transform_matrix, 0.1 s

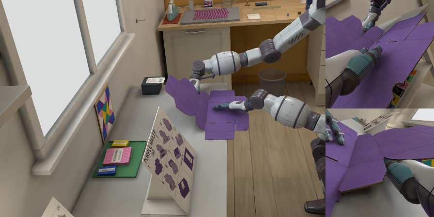R 806 -147 785, 11 30 -95, 32 89 32, 34, tips 69 129 92, 37 177 119, 6 189 126. L 559 19 775, 19 -11 -97, -83 51 -22, 38, tips 72 -128 92, 38 -180 116, 7 -193 119. Base. Camera 580 1923 1941, 17 -86 -48, -98 -13 -11
right matrix: -0.941 0.321 0.107 0.806 0.338 0.892 0.299 -0.147 0.000 0.318 -0.948 0.785; gripper: 0.034; thumb: 0.069 0.129 0.092; index: 0.037 0.177 0.119; middle: 0.006 0.189 0.126
left matrix: -0.524 -0.830 0.191 0.559 -0.852 0.511 -0.115 0.019 -0.002 -0.222 -0.975 0.775; gripper: 0.038; thumb: 0.072 -0.128 0.092; index: 0.038 -0.180 0.116; middle: 0.007 -0.193 0.119
base: 0.000 0.000 0.000

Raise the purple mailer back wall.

right matrix: -0.977 0.203 0.062 0.790 0.212 0.949 0.234 -0.145 -0.012 0.242 -0.970 0.800; gripper: 0.035; thumb: 0.072 0.128 0.092; index: 0.037 0.177 0.120
left matrix: -0.524 -0.839 0.150 0.558 -0.852 0.516 -0.089 0.021 -0.002 -0.174 -0.985 0.768; gripper: 0.022; index: 0.037 -0.174 0.123; middle: 0.007 -0.186 0.128
